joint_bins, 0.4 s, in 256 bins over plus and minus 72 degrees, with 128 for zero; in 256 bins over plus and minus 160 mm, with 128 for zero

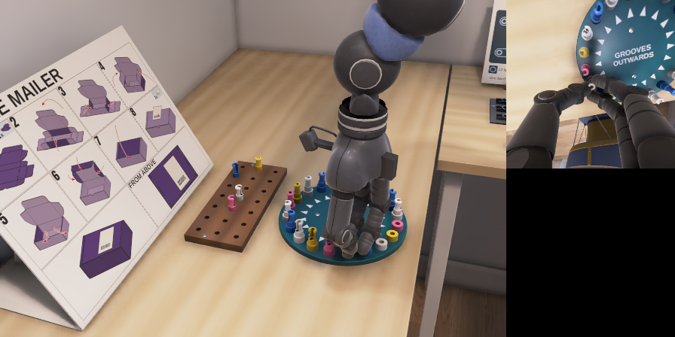R joints 143 23 -125 126 -52 32 -64, 580 -55 40, 1 2 -100, -30 -95 -2, 0, tips 0 -8 175, 15 11 177, -15 3 176. Torso joints 313. Base. Camera 477 541 538, 33 -78 -53, -93 -36 -5

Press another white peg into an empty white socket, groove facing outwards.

130 128 129 127 127 131 127 0 128 122 131 128 133 130 128 132 130 128 128 128 128
